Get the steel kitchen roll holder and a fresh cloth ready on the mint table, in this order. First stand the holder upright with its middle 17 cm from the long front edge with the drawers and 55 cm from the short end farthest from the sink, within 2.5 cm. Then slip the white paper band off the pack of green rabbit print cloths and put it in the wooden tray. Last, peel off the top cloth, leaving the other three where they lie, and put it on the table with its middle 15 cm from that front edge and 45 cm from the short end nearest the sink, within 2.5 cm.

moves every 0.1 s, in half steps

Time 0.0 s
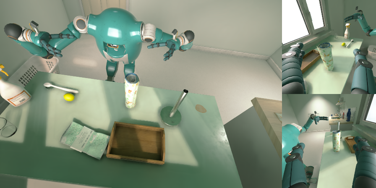C553 R413601397599514491491502400126t500425646i512574647m488574647e344653445 L534604404418514445447519583126t500575645i512426647m488426647e602643490

hold
Le497514488
Le492534471
Le487548458
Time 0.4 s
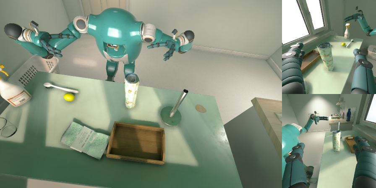C553 R413601397599514491491502400126t500425646i512574647m488574647e344653445 L534604404418514445447519583126t500575645i512426647m488426647e601646487

Le483550451
Le480548447
Le477544444
Le475542440
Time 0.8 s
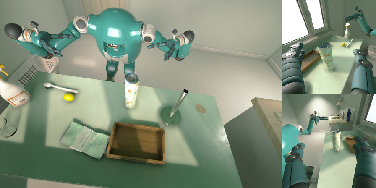C553 R413601397599514491491502400126t500425646i512574647m488574647e344653445 L534604404418514445447519583126t500575645i512426647m488426647e597657476

Le472542439
Le472536437
L500498500e469530433
Le465526432
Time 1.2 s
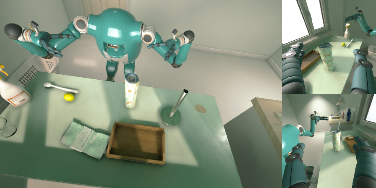C553 R413601397599514491491502400126t500425646i512574647m488574647e344653445 L534604404418514445448518583126t500575645i512426647m488426647e590665462

Le462524430
Le460520429
L502500500500498498500e457514427
Le462508437
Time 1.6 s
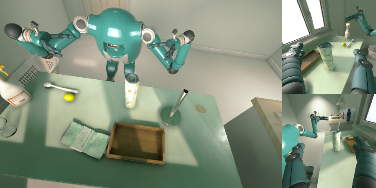C553 R413601397599514491491502400126t500425646i512574647m488574647e344653445 L534604404418514444447519583126t500575645i512426647m488426647e581669447

hold
hold
L500500500
hold
hold
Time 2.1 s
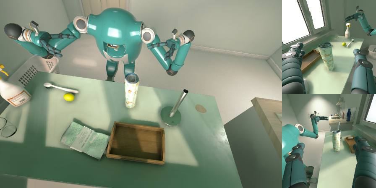C553 R413601397599514491491502400126t500425646i512574647m488574647e344653445 L534604404418515444447519583126t500575645i512426647m488426647e579670442

L510508488504494501500t500494500i500506500m500506500
L519516475510486500500t500488500i500512500m500512500
L529524463516480499500t500488500i500512500m500512500
L535526455520476498500t500490500i500511500m500511500
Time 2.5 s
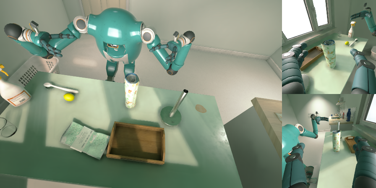C553 R413601397599514491491502400126t500425646i512574647m488574647e344653445 L538607399423519439440513579111t500565646i512437647m488437647e580670445

L537530453522474499500t500493500i500511500m500511500
L537530453520472500500t500495500i500511500m500511500e508494510
L535528455520472498500t500495500i500511500m500511500
L532524458520472498500t500494500i500504500m500504500
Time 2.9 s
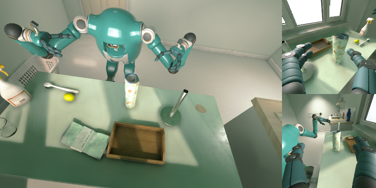C553 R413601397599514491491502400126t500425646i512574647m488574647e344653445 L546614388437531429426502567091t500557646i512449647m488449647e583669448

L527520465520472496500t500492500i500504500m500504500
L522516471521472495500t500492500i500503500m500503500
L521514473521470495500t500501500e536460515
L519512473519470494500t500493500i500510500m500510500e542452524
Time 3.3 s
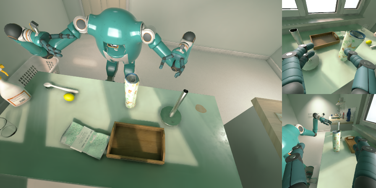C553 R413601397599514491491502400126t500425646i512574647m488574647e344653445 L552618381454544423413495549079t500550646i512453647m488453647e589662450

L517512476519472494500t500497500i500501500m500501500e536450517
L517512476520474496500t500498500i500501500m500501500
L519514473521474495500t500500499i500497500m500497500
L519514473521472495500
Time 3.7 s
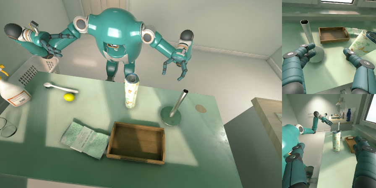C553 R413601397599514491491502400126t500425646i512574647m488574647e344653445 L556621375472558423405493529074t500547646i512456647m488456647e595651451

L516510472521472495500
L514510472521474495500
L514510472521474495500e519428492
L514510470521474495500e520414500
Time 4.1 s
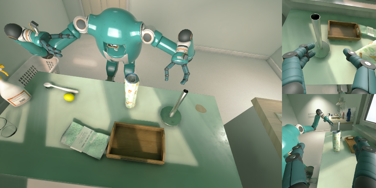C553 R413601397599514491491502400126t500425646i512574647m488574647e344653445 L560624369489571430401493508074t500547645i512455647m488455647e599637449

L514510470521474495500e513410495
L514510470522474497500e503416485
L514510470522474497500
L512510473520478496500
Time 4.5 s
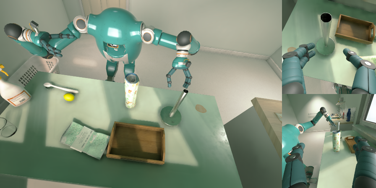C553 R413601397599514491491502400126t500425646i512574647m488574647e344653445 L563626364502581441401496490074t500547645i512455647m488455647e600618446

L509508477516482497500
L509506484512486497500
L507504492506492499500
hold
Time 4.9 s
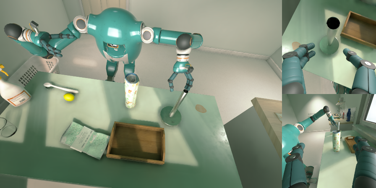C553 R413601397599514491491502400126t500425646i512574647m488574647e344653445 L566628360512586451403500477075t500547645i512455647m488455647e599606445

L500500500
hold
L500500498t500495501i500504500m500504500
L503504485t500488501i500512500m500512500
L505506468t500488500
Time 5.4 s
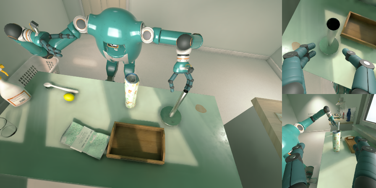C553 R413601397599514491491502400126t500425646i512574647m488574647e344653445 L566628359512586451403500477071t500544646i512457647m488457647e599606444

L505506458t500493500i500506500m500506500
L505506456t500493499i500506499m500506499
L504508460t500497500i500504500m500504500
L503506469t500492499i500506499m500506499
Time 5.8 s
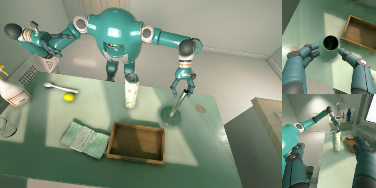C553 R413601397599514491491502400126t500425646i512574647m488574647e344653445 L567630349512587451403500477048t500533645i512468647m488468647e596610436

L502502483t500484496i500512497m500512497
Lt500501500i500501500m500501500
L500500500t500505501i500497501m500497501
hold
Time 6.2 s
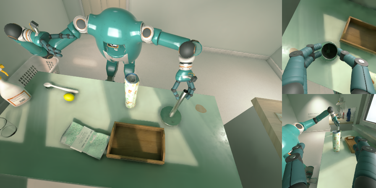C553 R413601397599514491491502400126t500425646i512574647m488574647e344653445 L567630347512586451403500477039t500528645i512472646m488472646e595611434

Lt500496501i500504501m500504501
Lt500495500i500505500m500505500
Lt500495500i500505500m500505500
Lt500495500i500506500m500506500
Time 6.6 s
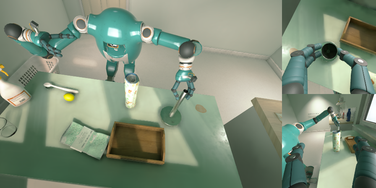C553 R413601397599514491491502400126t500425646i512574647m488574647e344653445 L567630347512586451403500477034t500526646i512475647m488475647e595611434

Lt500495500
Lt500495500i500505500m500505500
Lt500495500i500506500m500506500
Lt500495500i500506500m500506500
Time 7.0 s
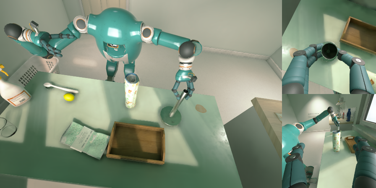C553 R413601397599514491491502400126t500425646i512574647m488574647e344653445 L567630347512586451403500477023t500520646i512481647m488481647e595611434

Lt500498500i500506500m500506500
Lt500500499i500506500m500501500
Lt500495498i500503498m500505498
Lt500485494i500509496m500511495
Lt500476490i500515493m500518493
L500500500t500474488i500518492m500520492
hold
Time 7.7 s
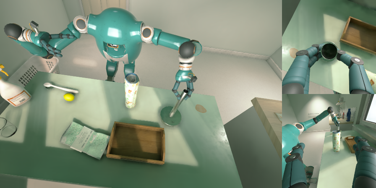C553 R413601397599514491491502400126t500425646i512574647m488574647e344653445 L567630347512586451403500477016t500517645i512486646m488483646e595611434

Lt500476489
hold
hold
R497500484501506506500t500508500i500492500m500492500 L500484500
R493502469504514509500t500507502i500498501m500498501 L495466497
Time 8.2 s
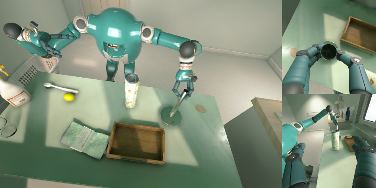C553 R412601394598517488488502401123t500429646i512569647m488569647e344652445 L567629347512587452403500477015t500517645i512486646m488483647e594611433

R488502454507520513500t500511503i500492502m500492502 L483442487498502500500
R484504444508524517500t500502499i500497499m500497499 L469426482498506500500
R484504438509526521500i500498499m500498499 L448426470498512500500e458476440
R486504437509526521500t500499498i500499499m500499499e490468494 L430436460500520500500e449474437
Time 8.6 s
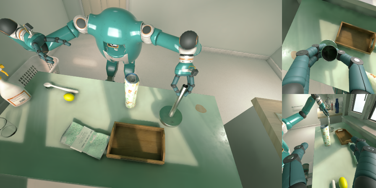C553 R409602381591530473470506405115t500434646i512566647m488566647e341643443 L559615342508587451401500483015t500517645i512486646m488483647e588609424

R484504438508526519500t500502499i500498499m500498499e491452486 L419444456500522500500e446468440
R484504438509526521500t500506502i500494501m500494501e491448486 L413450460498522500500e445470445
R484502438509526521500t500517503i500486502m500486502 L409458469498522500500e445468457
R486502437508528519500t500502500i500498500m500498500 L403468476498520500500e446472461
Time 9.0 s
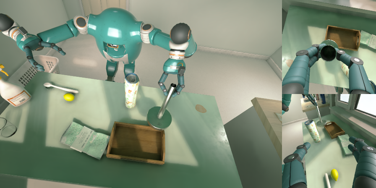C553 R406604367579546459452506413097t500444648i512557648m488557648e340632439 L540606333500587451400500500015t500517645i512486646m488483647e575602411

R486504437508528519500t500507500i500495500m500495500 L398482483498520500500
R486506437509526521500t500491497i500507498m500507498 L396492492498518500500
R487502439506526519500t500493498i500505499m500505499 L394490495498518500500
R488504445506524517500 L396492494498518500500
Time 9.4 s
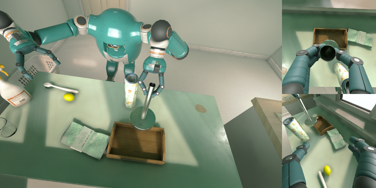C553 R402605353562559449435503424107t500438646i512561647m488561647e343623433 L517605331493587451401500514015t500517645i512486646m488483647e564600403

R490504455505520515500 L395492497498518500500
R493502469505514511500 L396494502500518500500
R496500482501508506500 L396498513498520500500
L398500522498522500500
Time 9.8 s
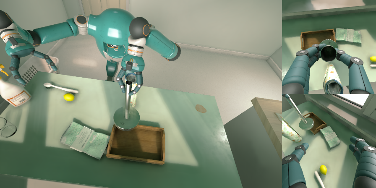C553 R401606347554564445429500430110t500436645i512562647m488562647e346618429 L494605332486586452404500528015t500517645i512486646m488483647e551599397

L401504532498522502500
R500500502500500500500 L404504538500522502500t500477489m500521491
L407508543500522500500
L413508550500522500500
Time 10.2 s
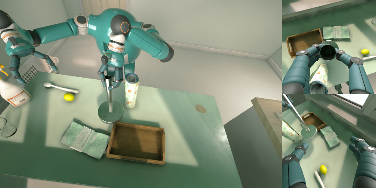C553 R401606347553564445428500430110t500436645i512562647m488562647e346618429 L472607340478586455410500543015t500517645i512486646m488483647e541599394

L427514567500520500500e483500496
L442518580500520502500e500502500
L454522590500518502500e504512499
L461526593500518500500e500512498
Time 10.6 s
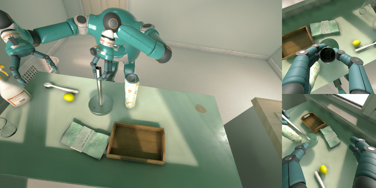C553 R401606347554564445429500430110t500436645i512562647m488562647e346618429 L460612358472586458417500556015t500517645i512486646m488483647e539601393

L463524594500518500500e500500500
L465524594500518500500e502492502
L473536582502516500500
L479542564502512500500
